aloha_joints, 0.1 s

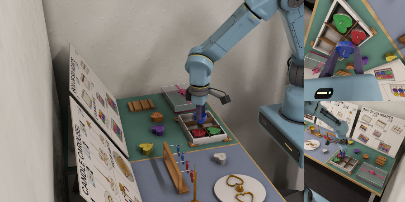R joints -41 31 -43 118 19 49 0, 488 61 83, 0 0 -100, 57 82 0, 41. Torso joints 467. Camera 877 1160 745, -18 -87 -46, -97 23 -4
[-0.717, 0.545, -0.752, 2.059, 0.323, 0.861, 0.003, 0.57, 0.467]

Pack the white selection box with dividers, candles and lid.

[-0.701, 0.511, -0.762, 2.174, 0.378, 0.773, 0.013, 0.43, 0.467]
